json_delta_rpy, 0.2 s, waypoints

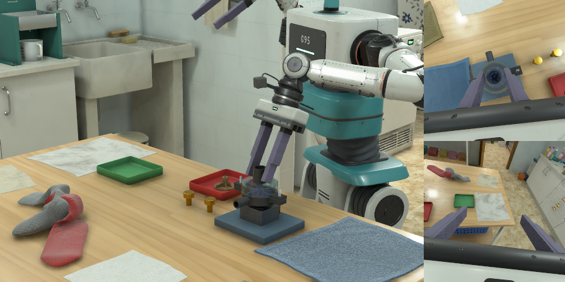R 300 -362 395, 84 7 -54, 14 -98 10, 128. L 460 356 132, 41 10 -91, 23 -97 0, 45. Base. Camera 1131 1721 668, -36 -89 -29, -93 38 -1

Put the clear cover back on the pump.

{"right": {"position": {"x": -0.1, "y": 0.1, "z": 0.0}}, "left": {"position": {"x": 0.3, "y": 0.1, "z": 0.1}, "rotation": {"roll": 0.1, "pitch": -0.1, "yaw": 0.0}, "grip": 0.39}, "base": {"forward": -0.1, "left": 0.0, "turn_left": 0.0}}
